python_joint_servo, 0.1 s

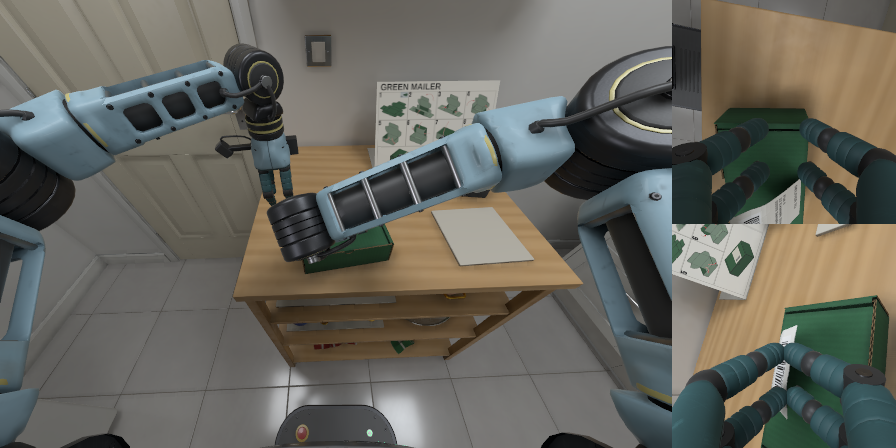R joints 119 7 -110 112 -112 98 93, 477 -34 164, 73 -34 -60, -69 -31 -66, 0, tips 19 -6 130, 19 7 130, -19 9 130, -19 -5 130. L joints 109 29 -95 82 -75 96 64, 517 119 184, 0 0 -100, 98 19 0, 21, tips 19 19 131, 19 -19 131, -19 -19 131, -19 19 131. Torso joints 660. Base. Head 0 47. Camera 134 1 500, 68 0 -73, 0 -100 0
right.servo_j([2.069, 0.118, -1.919, 1.963, -1.953, 1.705, 1.623])
right.gripper.move(0.000)
right.move_thumb(0.019, -0.006, 0.130)
right.move_index(0.019, 0.007, 0.130)
right.move_middle(-0.019, 0.009, 0.130)
right.move_ring(-0.019, -0.005, 0.130)
left.servo_j([1.894, 0.504, -1.660, 1.432, -1.303, 1.675, 1.118])
left.gripper.move(0.021)
left.move_thumb(0.019, 0.019, 0.131)
left.move_index(0.019, -0.019, 0.131)
left.move_middle(-0.019, -0.019, 0.131)
left.move_ring(-0.019, 0.019, 0.131)
torso.move(0.660)
base.move(0.000, 0.000, 0.000)
head.move(-0.002, 0.821)

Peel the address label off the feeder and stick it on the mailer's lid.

right.servo_j([2.058, 0.114, -1.930, 1.968, -1.963, 1.702, 1.638])
right.move_thumb(0.019, -0.005, 0.130)
right.move_index(0.019, 0.004, 0.129)
right.move_middle(-0.019, 0.006, 0.129)
right.move_ring(-0.019, -0.003, 0.129)
left.gripper.move(0.022)
head.move(0.001, 0.820)
